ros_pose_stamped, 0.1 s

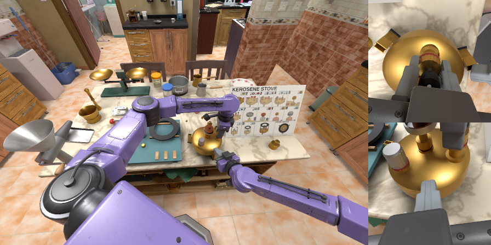R 490 71 94, 57 67 -47, 77 -64 1, 0. L 578 97 127, 0 0 -100, -92 -40 0, 31. Base. Head 31 49. Camera 114 39 704, 56 34 -75, 51 -86 0
right_pose: {position: {x: 0.4899, y: 0.0711, z: 0.0938}, orientation: {x: -0.775, y: -0.367, z: -0.468, w: 0.213}}
right_gripper: {position: 0.0000}
left_pose: {position: {x: 0.5782, y: 0.0965, z: 0.1271}, orientation: {x: -0.837, y: 0.547, z: 0.001, w: 0.001}}
left_gripper: {position: 0.0309}
base: {forward: 0.0000, left: 0.0000, turn_left: 0.000}
head: {pan: 0.541, tilt: 0.855}

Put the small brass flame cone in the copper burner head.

right_pose: {position: {x: 0.4904, y: 0.0711, z: 0.0848}, orientation: {x: -0.780, y: -0.369, z: -0.459, w: 0.210}}
left_pose: {position: {x: 0.5792, y: 0.0970, z: 0.1259}, orientation: {x: -0.802, y: 0.597, z: 0.001, w: 0.001}}
left_gripper: {position: 0.0227}
head: {pan: 0.539, tilt: 0.855}
